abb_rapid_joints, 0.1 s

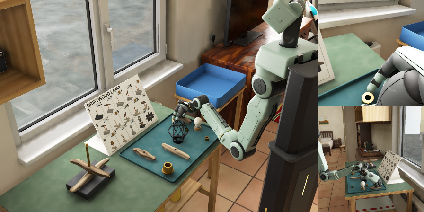R joints -1 7 105 2 -66 41, 671 58 25, 25 43 -87, 87 -50 0, 13, tips 20 34 148, 21 78 150, 8 53 90, -14 49 80. Torso joints 583. Base. Camera -765 1050 1196, 72 -45 -53, -53 -85 0
MoveAbsJ [-0.8,7.4,105.1,2.2,-66.4,41.2], vmax, fine, tool0;
g_MoveTo 12.6;
Set_thumb [19.8,33.6,148.2];
Set_index [20.5,78.0,149.9];
Set_middle [8.1,52.6,89.7];
Set_ring [-13.5,48.6,79.9];
Set_torso [583.2];
Set_base [0.0,0.0,0.0];

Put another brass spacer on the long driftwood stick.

g_MoveTo 8.4;
Set_thumb [19.8,36.5,148.2];
Set_index [21.5,74.0,149.9];
Set_middle [8.1,52.5,90.0];
Set_ring [-13.5,48.6,80.1];
